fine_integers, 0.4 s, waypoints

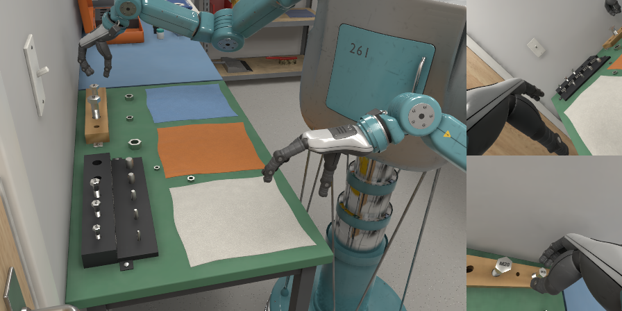R 320 -709 959, 0 1 -100, 44 -90 -1, 35, tips 15 22 124, 21 72 125, 4 72 125. L 407 9 983, 32 -27 -91, -69 59 -42, 96, tips 15 12 123, 21 -106 124, 4 -106 125. Base. Camera 971 323 1430, -66 -54 -53, -65 76 4
31976,-70907,95945,-30524,-7057,-27,3507,1458,2168,12442,2096,7160,12520,421,7191,12533,40714,946,98258,-12242,26373,-5821,9600,1514,1194,12311,2120,-10563,12425,412,-10616,12531,0,0,0

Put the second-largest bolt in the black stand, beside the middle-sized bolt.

30650,-74654,94276,-30622,-6938,33,3545,1473,2202,12445,2093,7166,12517,424,7149,12556,40722,955,98249,-12245,26372,-5812,9600,1513,1192,12311,2122,-10561,12426,412,-10614,12531,5,0,0
